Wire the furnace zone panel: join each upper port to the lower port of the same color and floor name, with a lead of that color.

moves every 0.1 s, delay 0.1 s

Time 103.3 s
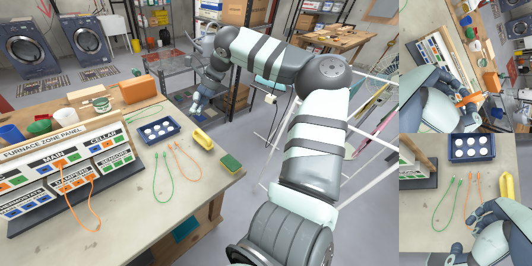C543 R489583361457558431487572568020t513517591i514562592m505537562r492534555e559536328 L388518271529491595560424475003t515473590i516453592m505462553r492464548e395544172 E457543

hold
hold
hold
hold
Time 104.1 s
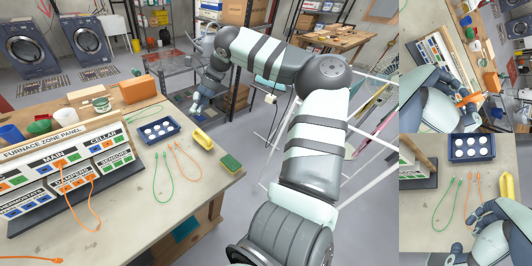C543 R489583361457558431487572568020t513517591i514562592m505537562r492534555e559536328 L388518271529491595560424475003t515473590i516453592m505462553r492464548e395544172 E457543

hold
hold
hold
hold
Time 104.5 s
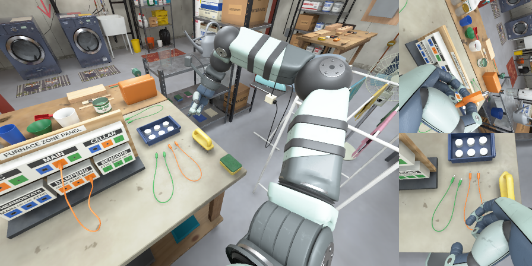C543 R489583361457558431487572568020t513517591i514562592m505537562r492534555e559536328 L388518271529491595560424475003t515473590i516453592m505462553r492464548e395544172 E457543

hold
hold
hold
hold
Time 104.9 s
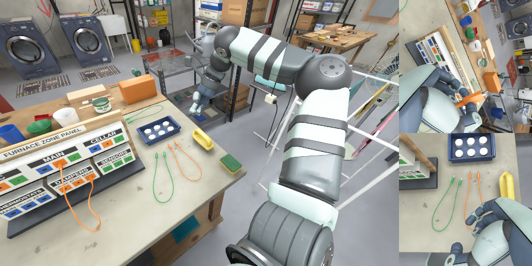C543 R489583361457558431487572568020t513517591i514562592m505537562r492534555e559536328 L388518271529491595560424475003t515473590i516453592m505462553r492464548e395544172 E457543

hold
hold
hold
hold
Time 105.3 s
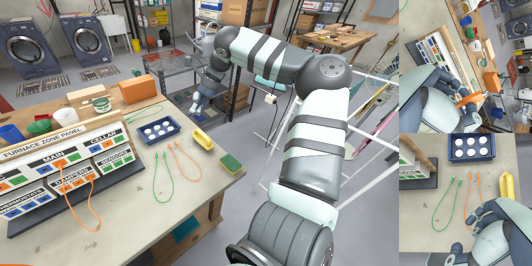C543 R489583361457558431487572568020t513517591i514562592m505537562r492534555e559536328 L388518271529491595560424475003t515473590i516453592m505462553r492464548e395544172 E457543

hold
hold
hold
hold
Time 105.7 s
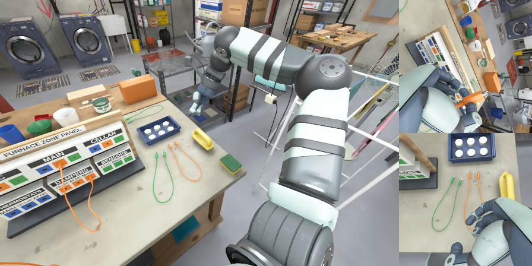C543 R489583361457558431487572568020t513517591i514562592m505537562r492534555e559536328 L388518271529491595560424475003t515473590i516453592m505462553r492464548e395544172 E457543

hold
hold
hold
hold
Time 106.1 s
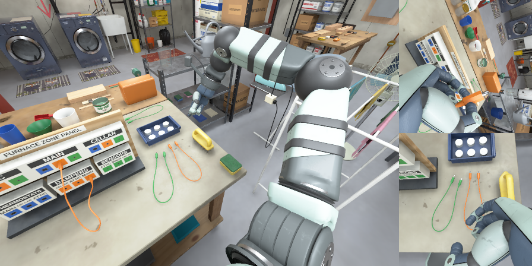C543 R489583361457558431487572568020t513517591i514562592m505537562r492534555e559536328 L388518271529491595560424475003t515473590i516453592m505462553r492464548e395544172 E457543

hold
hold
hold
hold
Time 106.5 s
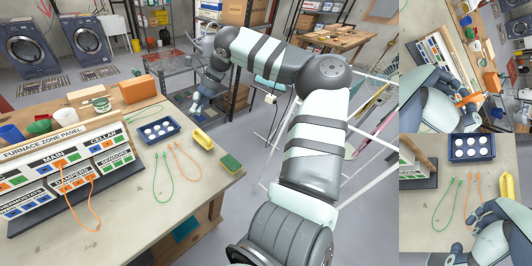C543 R489583361457558431487572568020t513517591i514562592m505537562r492534555e559536328 L388518271529491595560424475003t515473590i516453592m505462553r492464548e395544172 E457543

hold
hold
Lt502495499i501506497
B500501499
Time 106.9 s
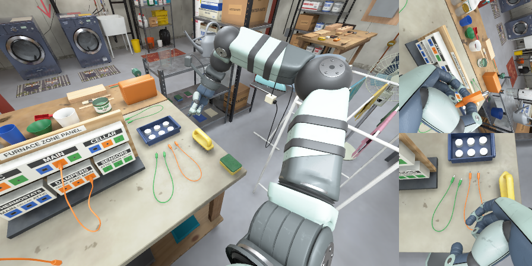C543 R489583361457558431487572568020t513517591i514562592m505537562r492534555e559536328 L388518271529491595560424475003t515473590i516453592m505462553r492464548e395544172 E457543

B503509493
B507523482
B511536471
B514546464
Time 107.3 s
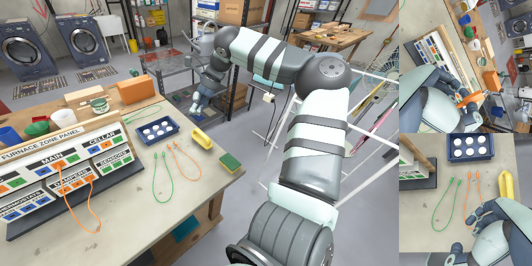C543 R488583361456557431487572568020t513517591i514562592m505537562r492534555e556536327 L388517271529491595561425475003t516474591i515453592m505462553r492464548e393544171 E457543

B515551461
B515551461
B514545465
B511534472
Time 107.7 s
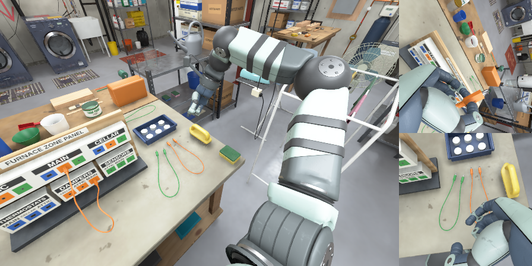C543 R489583362457558431488572568020t513517591i514562592m505537562r492534555e560536329 L388518271528490595560424474003t516474591i515453592m505462553r492464548e396545173 E457543

B506520483
hold
hold
hold
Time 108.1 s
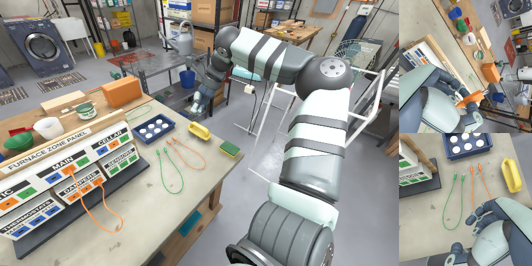C543 R490583362457558431488572568020t513517591i514562592m505537562r492534555e562536328 L389518272529491595560424475003t516474591i515453592m505462553r492464548e397544173 E457543

hold
hold
hold
hold
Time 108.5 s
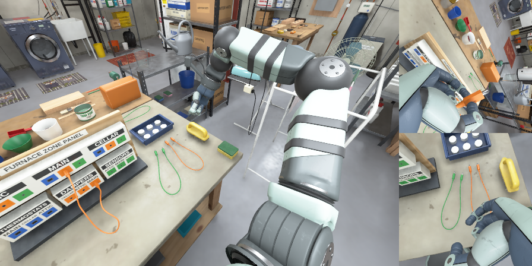C543 R489583361457558431487572568020t513517591i514562592m505537562r492534555e558536328 L388518271528491595560425475003t516474591i515453592m505462553r492464548e395544172 E457543

hold
hold
hold
hold
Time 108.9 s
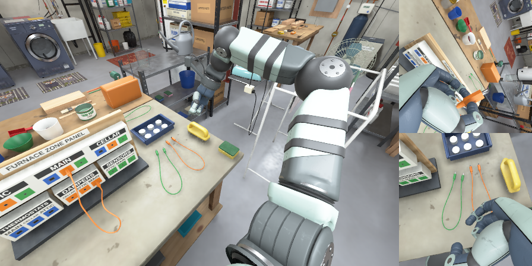C543 R489583361457558431487572568020t513517591i514562592m505537562r492534555e559536328 L389518271529491595560424475003t516474591i515453592m505462553r492464548e396544172 E457543

hold
hold
L500500499
hold
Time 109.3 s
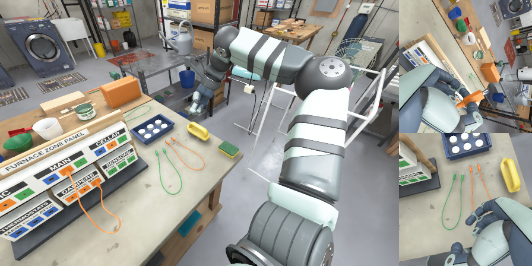C543 R489583361457558431487572568020t513517591i514562592m505537562r492534555e559536328 L388518271528491595560424475003t516474591i515453592m505462553r492464548e395544172 E457543

E510501
Lt500495498 E534504
E568509
E599513
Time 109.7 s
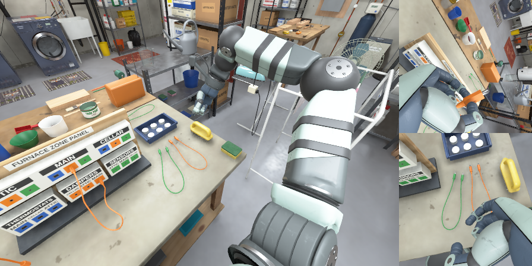C543 R495583362454558433490572569020t513517591i514562592m505537562r492534555e563536325 L390518277533491594559424472003t516474591i515453592m505462553r492464548e393544177 E460543

E617516
E618516
E602514
E570509
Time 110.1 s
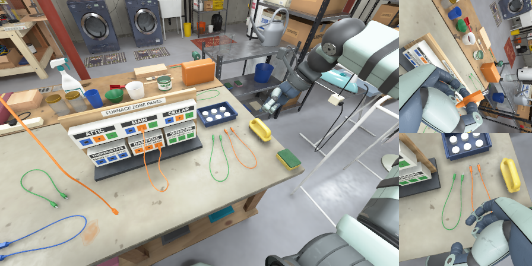C547 R554582351429558460522572566020t513517591i514562592m505537562r492534555e599535288 L422517321571491570540424449003t515474591i515453592m505462553r492464548e380543230 E486547

hold
hold
hold
hold
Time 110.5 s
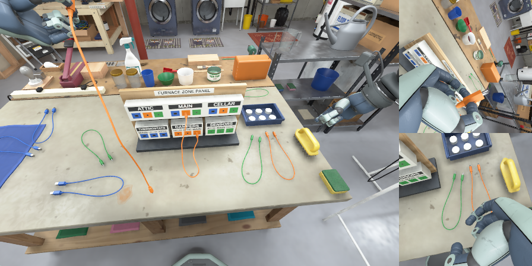C548 R581581335421558478537572559020t513517591i514562592m505537562r492534555e610534263 L446516337586491551527424440003t515474591i515453592m505462553r492464548e384542259 E500549

hold
hold
hold
hold
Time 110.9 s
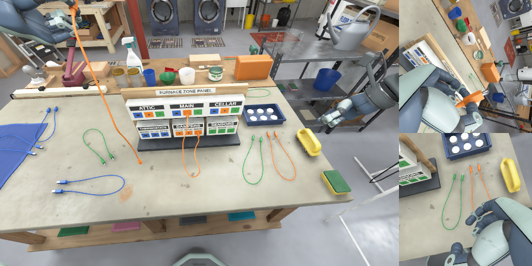C548 R581581335421558479537572559020t513517591i514562592m505537562r492534555e610534262 L446516337586491550527424440003t515474591i515453592m505462553r492464548e384542260 E500549

hold
hold
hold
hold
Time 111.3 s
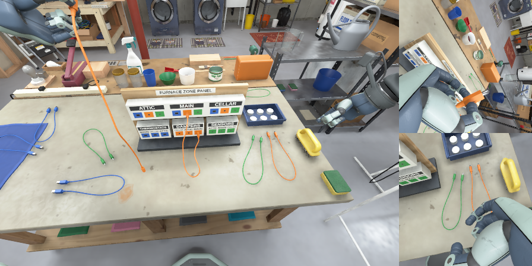C548 R581581335421558479537572559020t513517591i514562592m505537562r492534555e610534262 L446516337586491550527424440003t515474591i515453592m505462553r492464548e384542260 E500549

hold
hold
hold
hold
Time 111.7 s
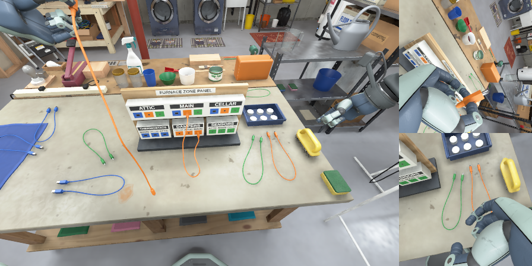C548 R581581335421558479537572559020t513517591i514562592m505537562r492534555e610534262 L446516337586491550527424440003t515474591i515453592m505462553r492464548e384542260 E500549

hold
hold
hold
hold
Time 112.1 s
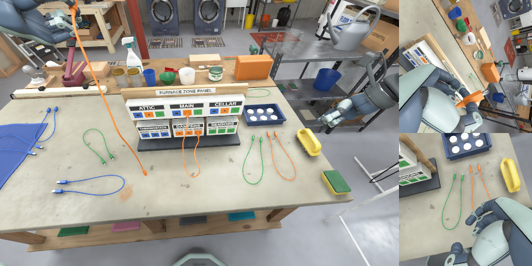C548 R581581335421558479537572559020t513517591i514562592m505537562r492534555e610534262 L446516337586491550527424440003t515474591i515453592m505462553r492464548e384542260 E500549

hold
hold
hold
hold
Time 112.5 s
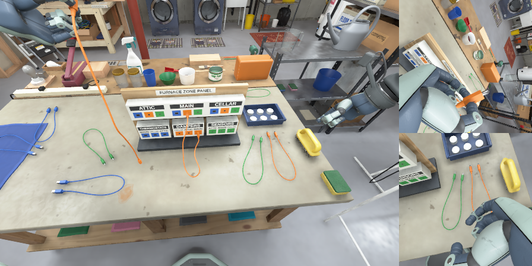C548 R581581335421558479537572559020t513517591i514562592m505537562r492534555e610534262 L446516337586491550527424440003t515474591i515453592m505462553r492464548e384542260 E500549

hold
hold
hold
L501502499
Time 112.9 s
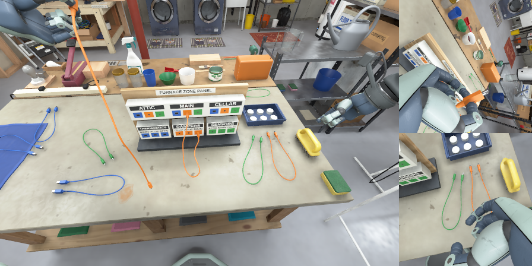C548 R581581335421558479537572559020t513517591i514562592m505537562r492534555e610534262 L446516337586491550527424440003t515474591i515453592m505462553r492464548e384542260 E500549

L501506499500501500500
L502512499501502501500
L503516500501502501500
L503518501501502501500
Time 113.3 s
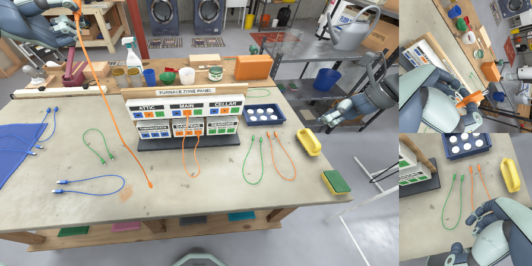C548 R581581335421558479537572559020t513517591i514562592m505537562r492534555e610534262 L447519338587491549527425439003t515474591i515453592m505462553r492464548e383544260 E500549

L503519500
L502517499
L501515498500501500500
L500513498
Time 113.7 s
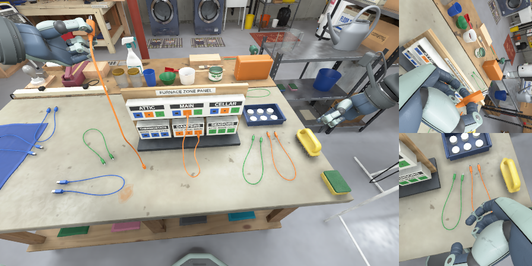C548 R581581335421558479537572559020t513517591i514562592m505537562r492534555e610534262 L448527338587491548526426438003t515474591i515453592m505462553r492464548e380549258 E500549

L500511498
L500508499t500495497i501505497
L500504499
L500498499
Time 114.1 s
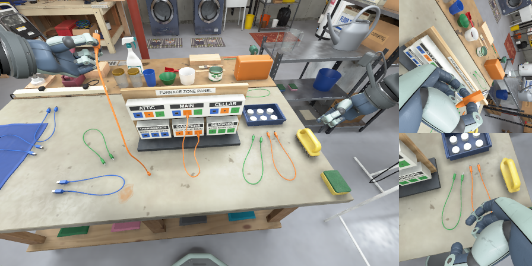C548 R581581335421558479537572559020t513517591i514562592m505537562r492534555e610534262 L449532338588491547526426438003t515474591i515453592m505462553r492464548e379552257 E500549

L500493498
L500490498
L500488498
L500487499
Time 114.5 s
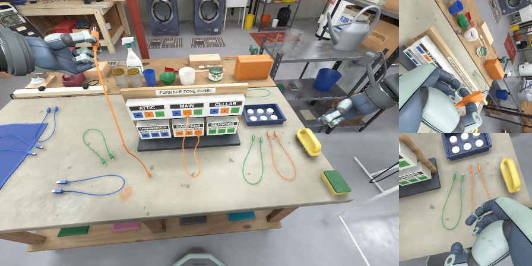C548 R581581335421558479537572559020t513517591i514562592m505537562r492534555e610534262 L449530338588492547526426438003t515474590i516453592m505462553r492464548e379551258 E500549

L500487499
L500488499
L499490499
L498496500
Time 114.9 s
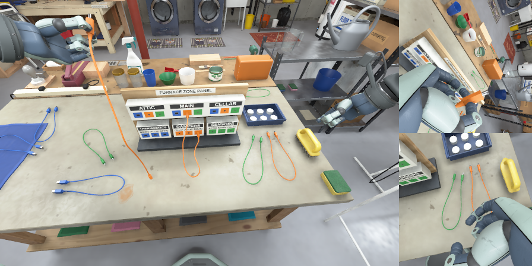C548 R581581335421558479537572559020t513517591i514562592m505537562r492534555e610534262 L449525338588491547526426438003t515474590i516453592m505462553r492464548e381548259 E500549

L497503502
L494511506
L492518508
L489523512
